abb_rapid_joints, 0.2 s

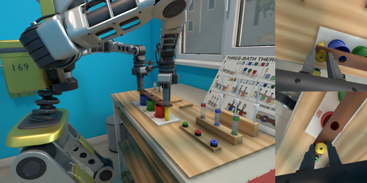R joints 112 24 -122 102 -73 64 108, 427 -92 107, 0 0 -100, 64 77 0, 27. L joints 94 51 -101 114 -90 82 -110, 402 197 105, 0 0 -100, 12 -99 0, 26. Torso joints 368. Base. Camera 144 -662 325, 26 93 -26, 96 -28 -5
T_ROB_R: MoveAbsJ [111.6,24.5,-122.2,102.0,-73.5,64.5,107.5], vmax, fine, tool0;
T_ROB_R: g_MoveTo 26.6;
T_ROB_L: MoveAbsJ [94.4,50.7,-100.9,113.5,-90.4,82.1,-110.3], vmax, fine, tool0;
T_ROB_L: g_MoveTo 26.3;
Set_torso [367.5];
Set_base [0.0,0.0,0.0];

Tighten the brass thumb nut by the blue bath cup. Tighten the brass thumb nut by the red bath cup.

T_ROB_R: MoveAbsJ [113.3,23.4,-124.7,102.1,-71.9,62.3,135.6], vmax, fine, tool0;
T_ROB_R: g_MoveTo 15.2;
T_ROB_L: MoveAbsJ [94.6,50.7,-101.2,113.5,-90.4,81.9,-139.2], vmax, fine, tool0;
T_ROB_L: g_MoveTo 15.2;
Set_base [-0.2,0.1,0.0];
